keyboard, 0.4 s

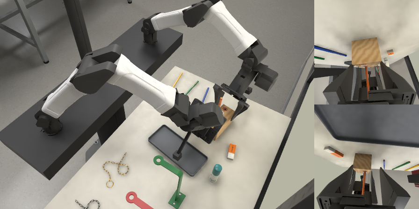R 168 769 492, 52 69 51, -71 1 70, 75. L 259 773 574, -53 64 -56, 71 -3 -70, 75. Camera 829, 0 78 62, 100 -1 0

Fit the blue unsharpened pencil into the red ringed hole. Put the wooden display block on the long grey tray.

L> d17 r20 w34 q4
